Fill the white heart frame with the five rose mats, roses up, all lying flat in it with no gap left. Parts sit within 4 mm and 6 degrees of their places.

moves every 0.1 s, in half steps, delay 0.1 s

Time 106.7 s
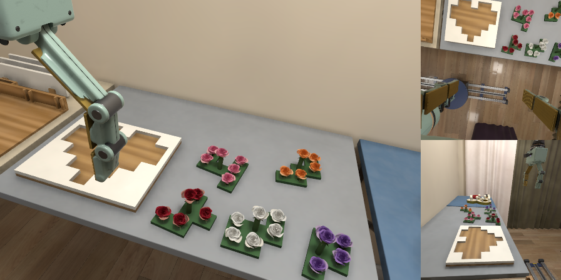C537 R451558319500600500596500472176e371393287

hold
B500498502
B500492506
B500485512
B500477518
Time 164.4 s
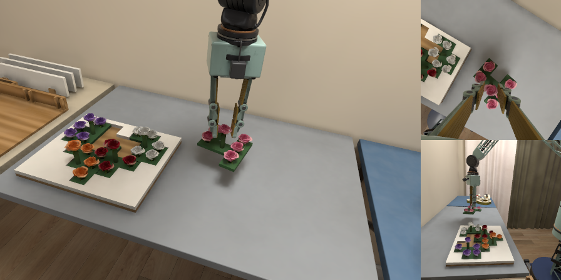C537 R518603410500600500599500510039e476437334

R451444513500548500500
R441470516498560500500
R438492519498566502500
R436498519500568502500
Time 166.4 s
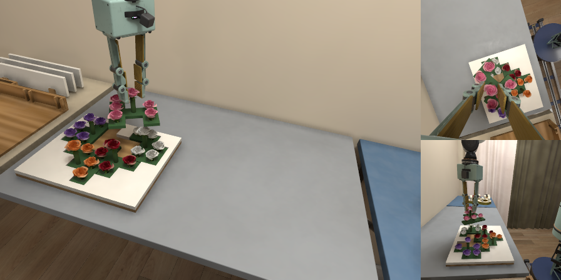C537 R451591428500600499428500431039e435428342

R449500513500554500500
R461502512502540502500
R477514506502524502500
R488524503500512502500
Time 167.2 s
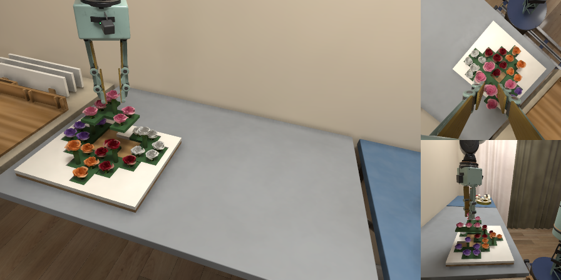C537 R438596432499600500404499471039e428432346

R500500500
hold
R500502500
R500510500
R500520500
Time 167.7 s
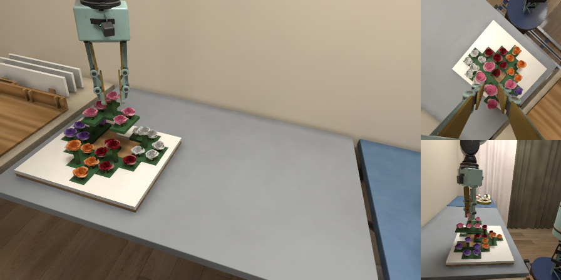C537 R438597432500600500404500471039e428432346

R500536500
R500548500
R500558500
R500560500
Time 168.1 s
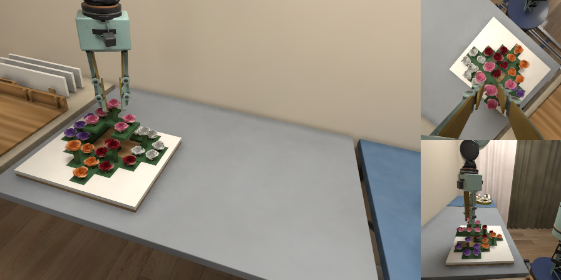C537 R438604432499600499404499471039e428436349

R500550500
R500540500
R500530500
R500524500
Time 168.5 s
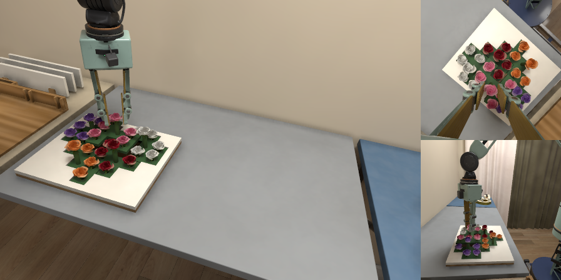C537 R438615432499600499404499471039e429443354

R500518500
R500514500
R500508500
R500504500
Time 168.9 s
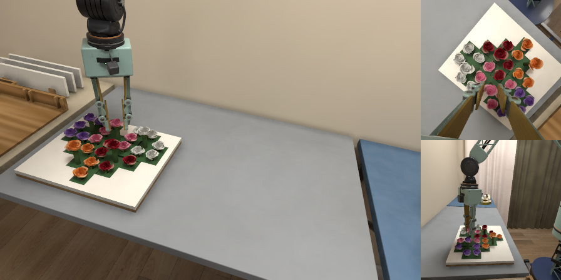C537 R438620432500600500404499471039e429446356

R500502500
hold
hold
R500500500500500500519
hold
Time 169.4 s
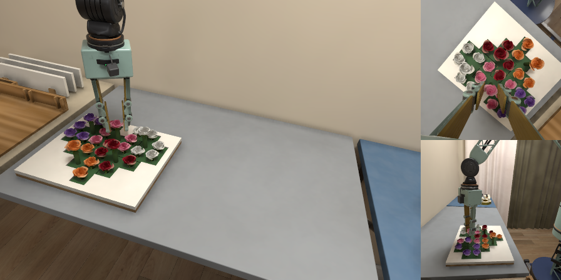C537 R438621432500600500404500471039e429446356

hold
hold
hold
hold
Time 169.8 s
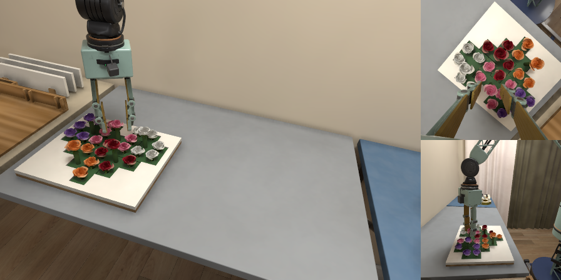C537 R438621432500600500404500471058e429446356

R500496500
R500490500
R500472500
R500450500
R500430500500500500540
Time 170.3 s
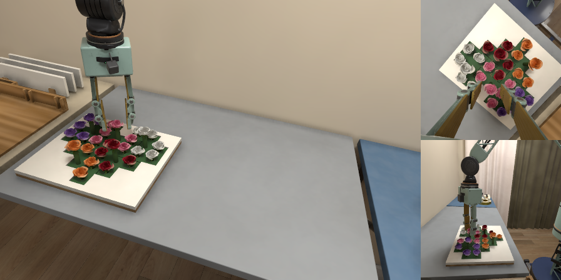C537 R438618432500600500404500471058e429444355

R500420500500500500540
R500416500498500500540
R500414500498500500540
R500420500498500500540
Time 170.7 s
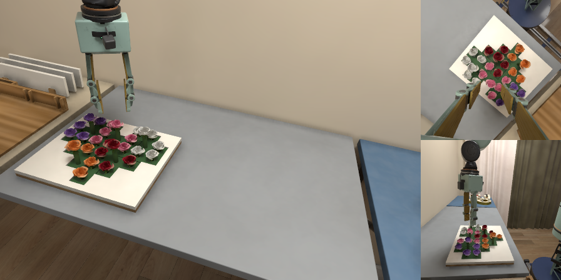C537 R438601432500600501404500471070e428434348

R500424500498500500540
R500442500498500500540
R500466500498500500540
R500486500498500500540
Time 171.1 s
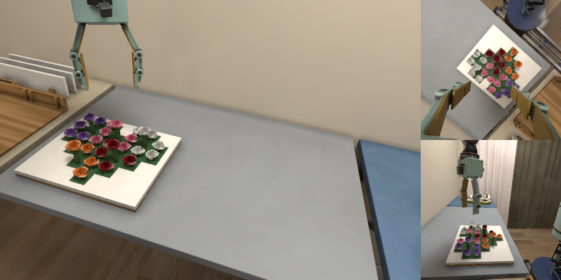C537 R438585432500600501404500471127e427425341

R500496500498500500535
hold
hold
hold
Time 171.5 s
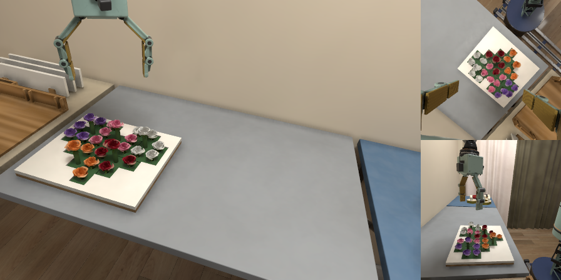C537 R438583432500600500404500471176e427425340

hold
hold
hold
hold
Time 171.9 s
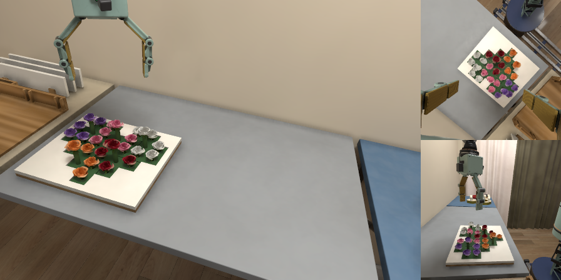C537 R438583432500600500404500471176e427425340

hold
hold
hold
hold
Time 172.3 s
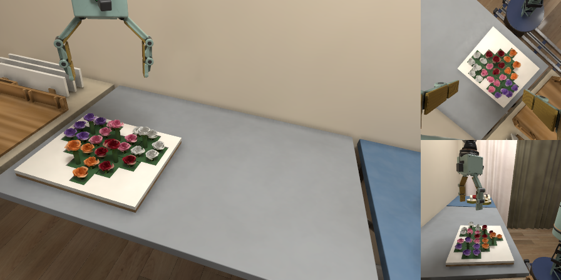C537 R438583432500600500404500471176e427425340

done
